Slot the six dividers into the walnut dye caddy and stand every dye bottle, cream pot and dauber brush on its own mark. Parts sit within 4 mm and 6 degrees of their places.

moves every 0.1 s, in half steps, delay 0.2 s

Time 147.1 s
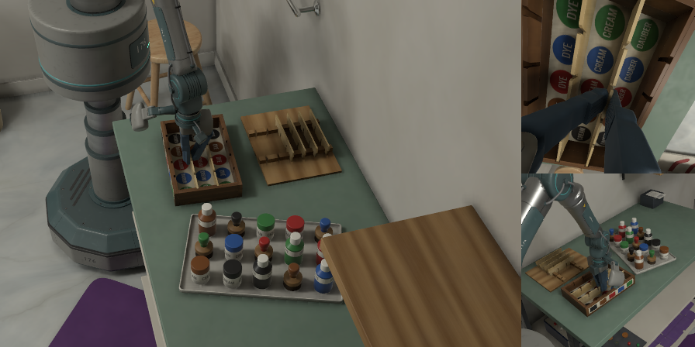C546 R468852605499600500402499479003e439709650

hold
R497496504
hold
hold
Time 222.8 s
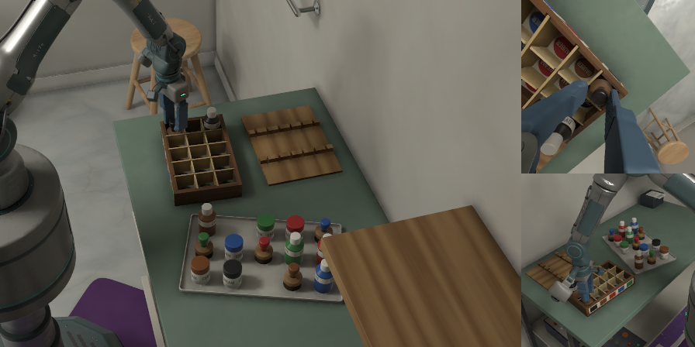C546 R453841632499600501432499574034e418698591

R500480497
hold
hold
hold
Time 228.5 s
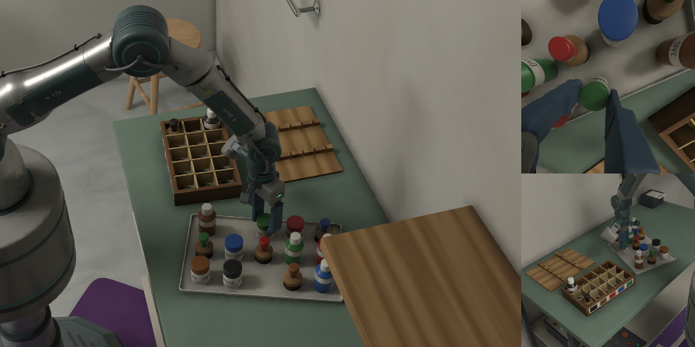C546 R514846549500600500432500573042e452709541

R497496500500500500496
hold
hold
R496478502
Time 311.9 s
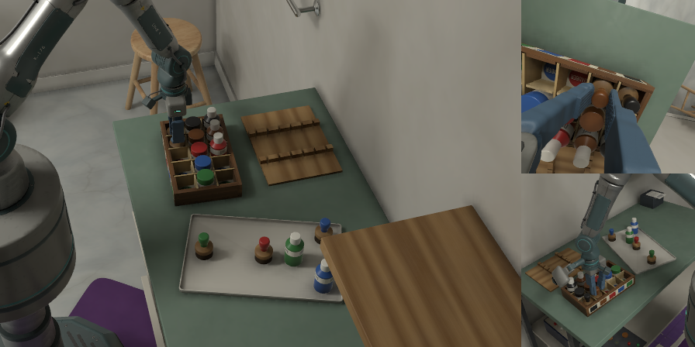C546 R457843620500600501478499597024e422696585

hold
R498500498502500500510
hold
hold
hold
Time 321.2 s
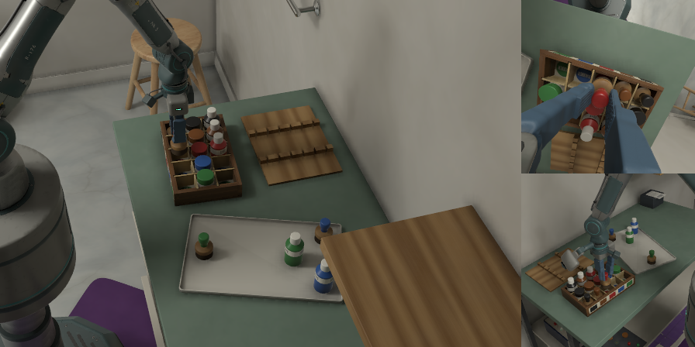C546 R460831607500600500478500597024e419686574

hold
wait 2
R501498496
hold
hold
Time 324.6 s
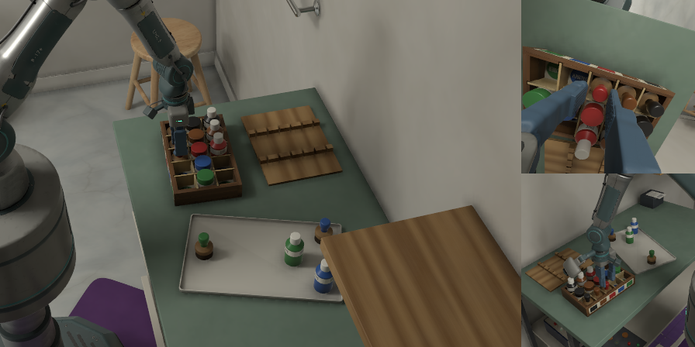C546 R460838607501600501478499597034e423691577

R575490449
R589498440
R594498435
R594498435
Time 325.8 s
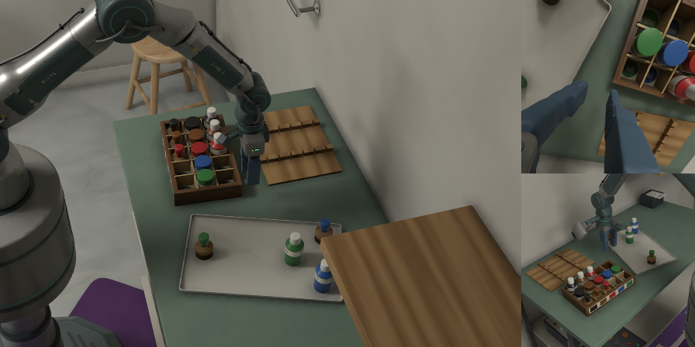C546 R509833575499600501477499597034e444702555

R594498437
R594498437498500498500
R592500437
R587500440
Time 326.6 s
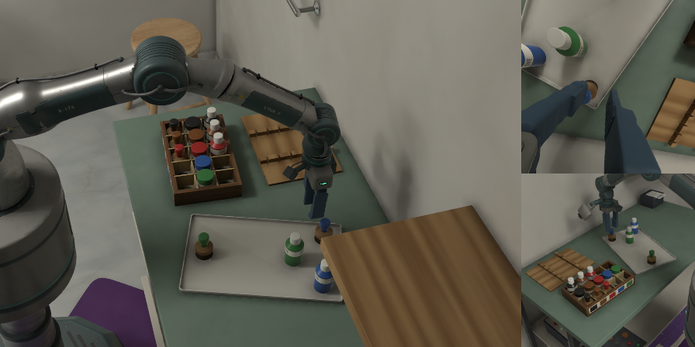C546 R547834550500600501478499597034e461729541

hold
hold
hold
hold
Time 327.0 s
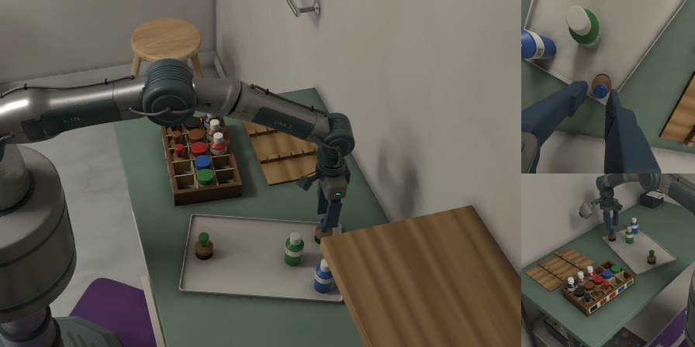C546 R553837547500600500478500598034e464738539

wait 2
R496496501
hold
R495496503
hold
R496496501
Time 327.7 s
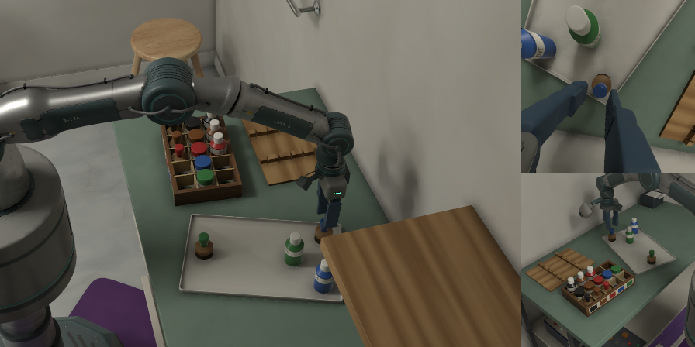C546 R553837547500600500478500598034e464738539

hold
R496500499
R496508499500498502500
R496518499
R496526499
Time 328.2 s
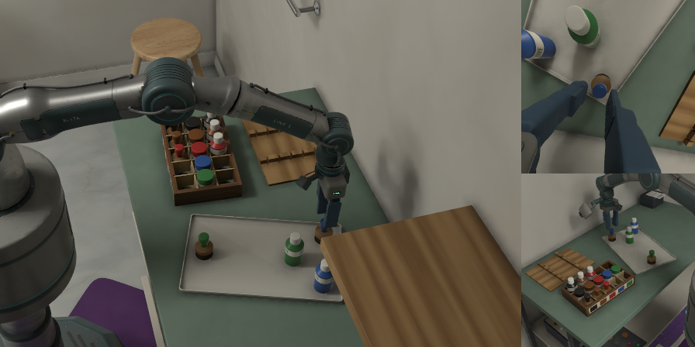C546 R553837547500600500478500598034e464738539

R496526499
R496522499
R499514498
R497506497
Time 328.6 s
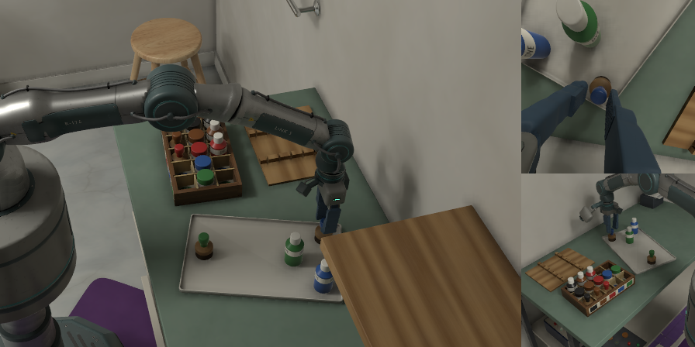C546 R553843547499600500477500597034e464742539

R497502497
hold
hold
hold
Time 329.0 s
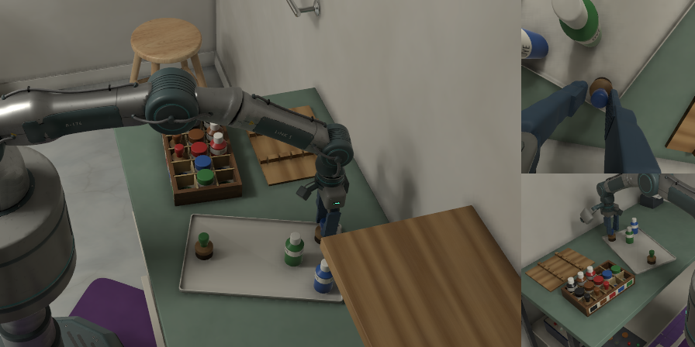C546 R553844546499600500477500597034e465744539

hold
hold
hold
R494494501
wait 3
R496498499500500500486
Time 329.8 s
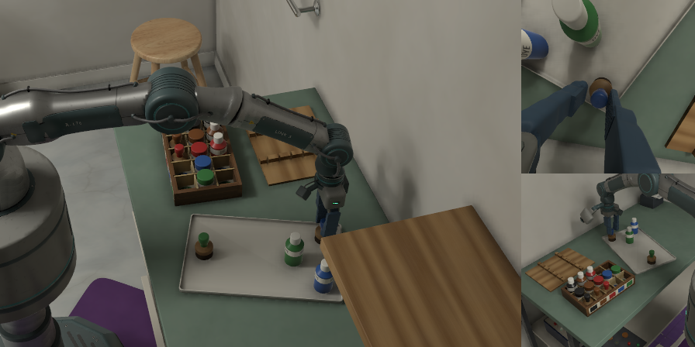C546 R553844546499600500477500597034e465743539

hold
hold
hold
hold
hold
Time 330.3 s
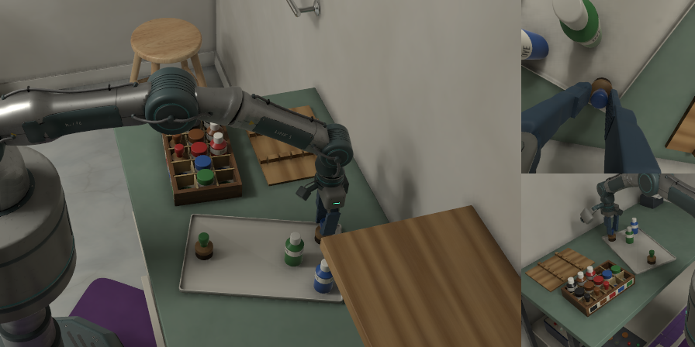C546 R553844546499600500477500597024e465744539

R498496501500500500494
hold
hold
hold
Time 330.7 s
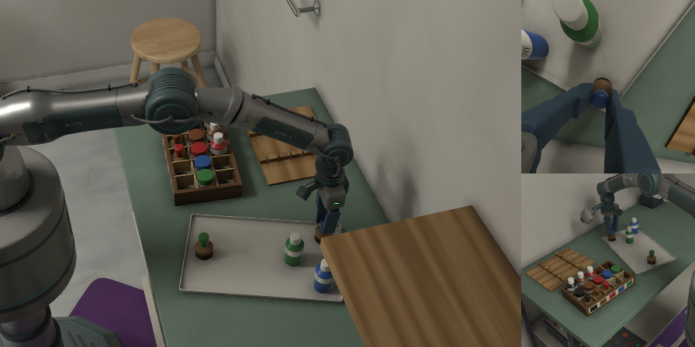C546 R553844546499600500477500597024e465744539

R494478501
R491460502
R477450511
R456456521
R432464535
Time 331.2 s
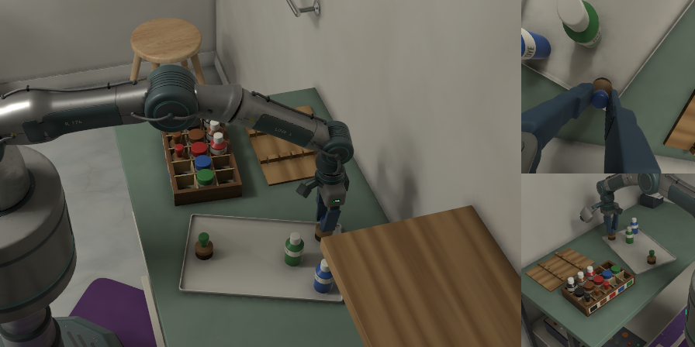C546 R553841546499600500477500597024e464741539

R413470545
R401476553500500500500
R399476554
R398476556
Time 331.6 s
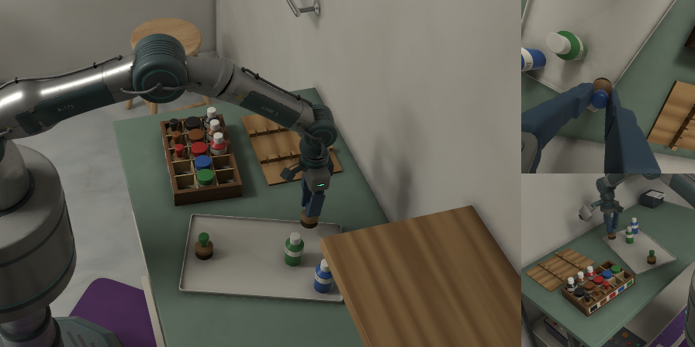C546 R541834552500600500477500597024e458723542

R399476554
R397476554
R397476554
R396474556
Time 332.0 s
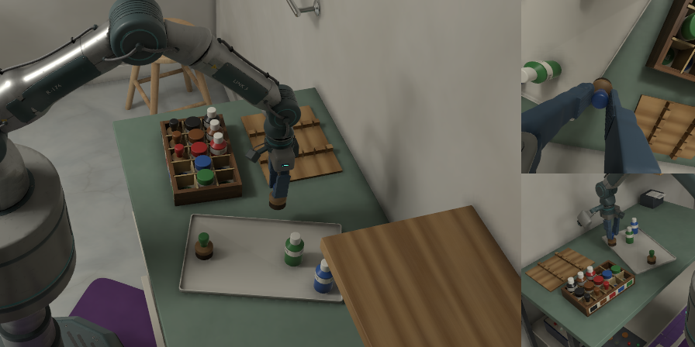C546 R521830563500600500478500597024e448705548

R398476556
R398478556
R397482554
R397486554
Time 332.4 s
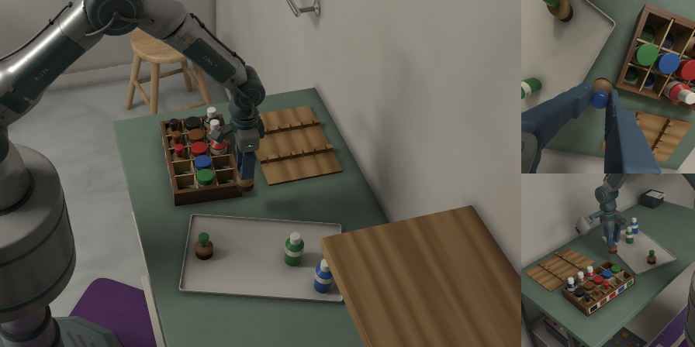C546 R501826574500600500478500597024e437693554

R396492556
R401496555
R406498552
R420506541
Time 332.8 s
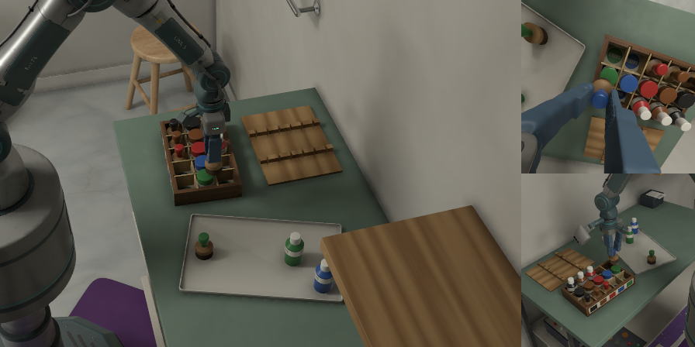C546 R481823585500600500478500597024e426685559

R439514531
R463530518
R484538508
R494528501
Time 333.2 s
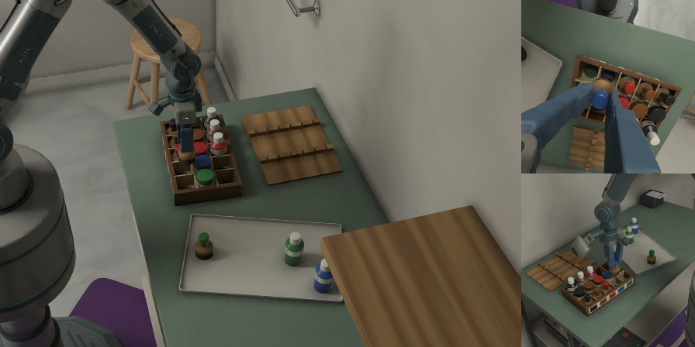C546 R465825593500600499478501597024e419682565

R498510500
R498496500500500498500
R498496500
hold
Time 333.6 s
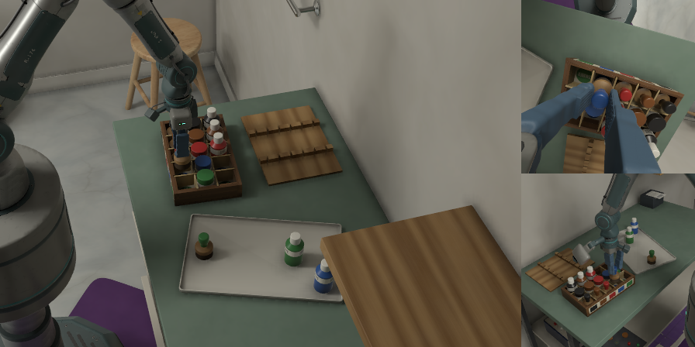C546 R463831594499600500478500597024e421685567

hold
hold
R499498498
R501498496
hold
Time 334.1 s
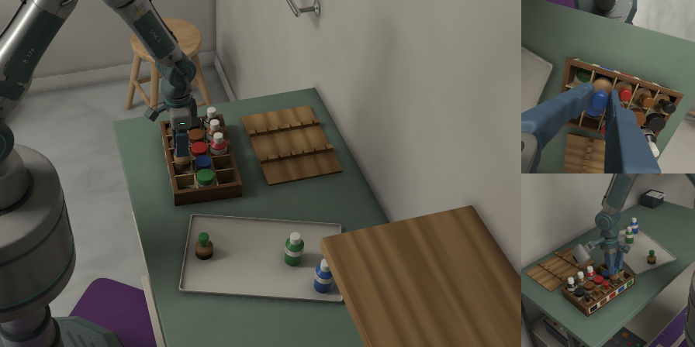C546 R463830594500600500478500597024e421685568

R500498498
hold
hold
R498504500502500500500
R496510499504500501500
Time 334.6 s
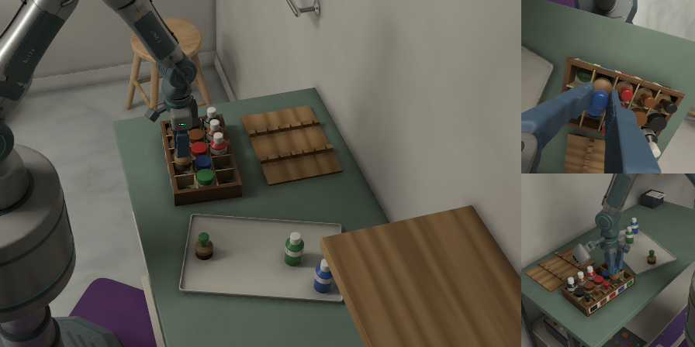C546 R463831594500600500478500597024e421685567

R497514497
R497518497
R498526500
R498534500
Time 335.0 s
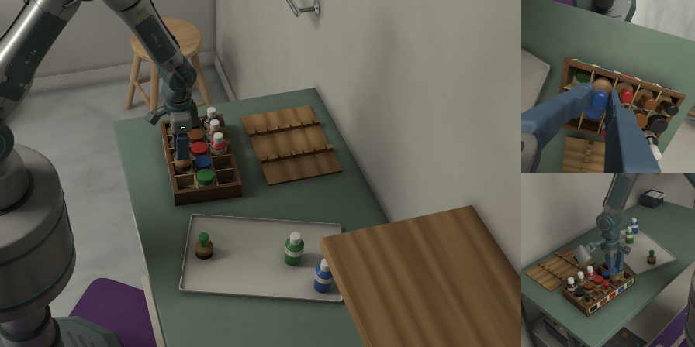C546 R463833594499600501478499597024e423686567

R498536500
R498536500
R498526500
R498518500
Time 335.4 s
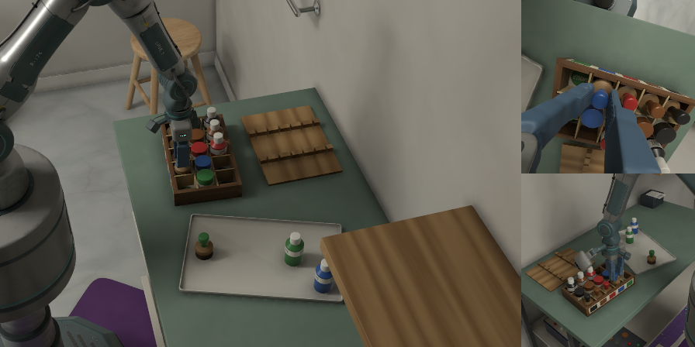C546 R463840594499600501478499597024e426690570

hold
hold
R498500500500500500510
hold
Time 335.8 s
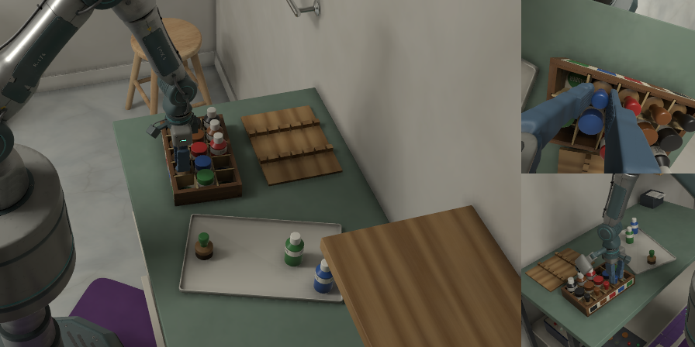C546 R463843594500600501478499597024e429693571

hold
hold
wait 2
R498492500
R498484502
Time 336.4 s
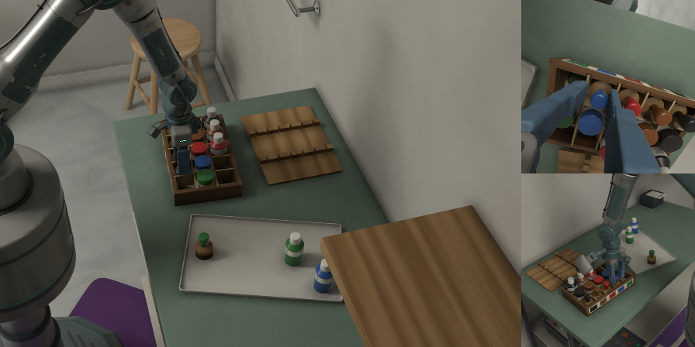C546 R463844594499600501478499597034e429693571

R498466500
R499450496
R502448480
R508458463
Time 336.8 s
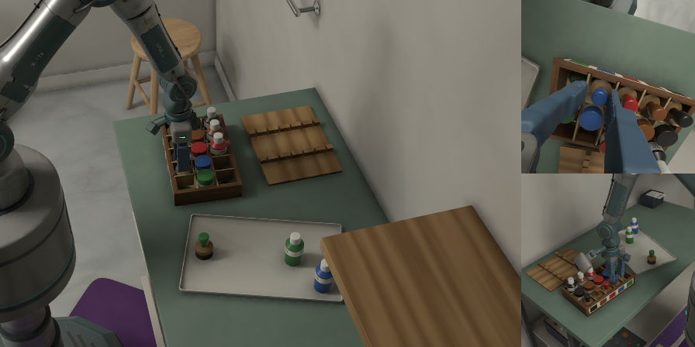C546 R463840594500600501478499597034e427691571

R516476436
R523490415
R527500395
R528500390498500500500
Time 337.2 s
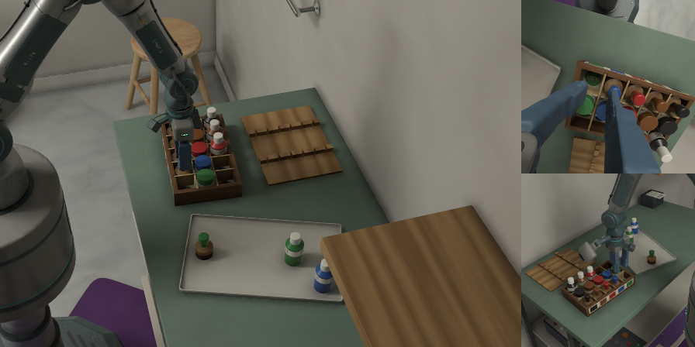C546 R465833586500600501478499597034e424685564

R529500388
R529500388
R529502388
R529500388
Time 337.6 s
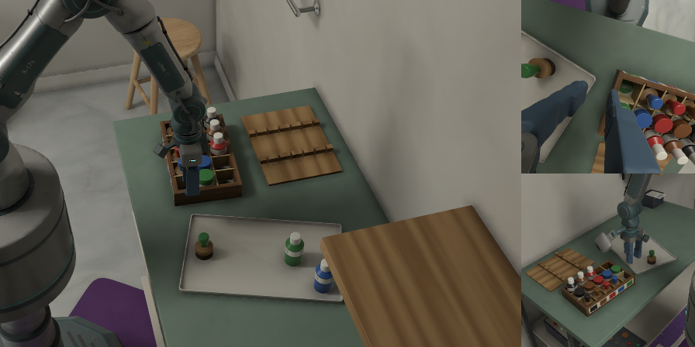C546 R471833564500600501477499597034e428684552

R528500393496500499500
R525502403
R519512426
R512518447
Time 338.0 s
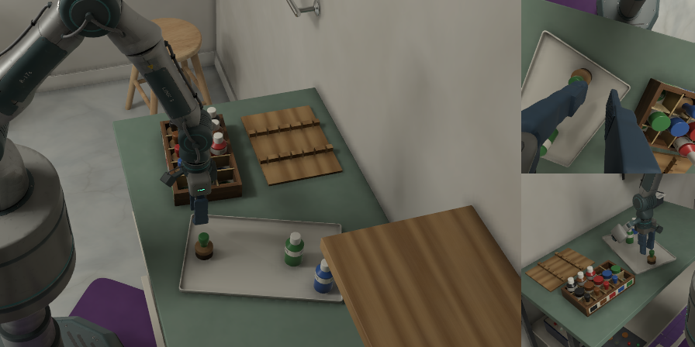C546 R477834542500600501478499597034e432685538

R504514474
hold
R498498500
hold
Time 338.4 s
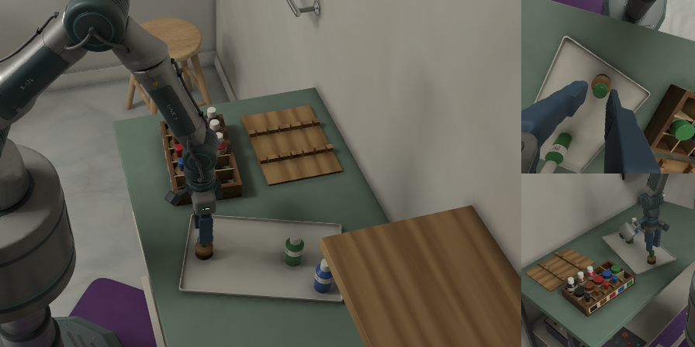C546 R480837533500600500477500597034e435688532

hold
R498504501
R498512501
R498522501500502500500
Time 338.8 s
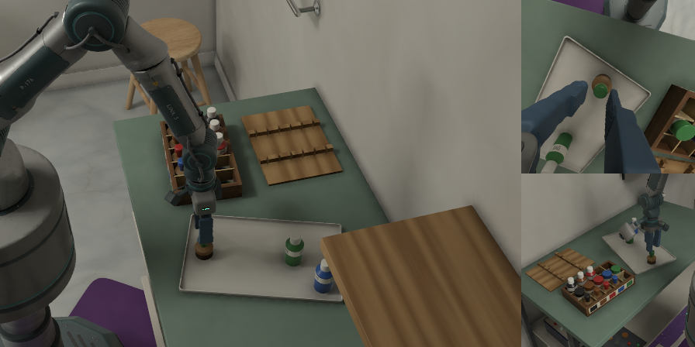C546 R480837533500600500478500597034e435688532

R500528500
R498526500
R498520500
R496510499
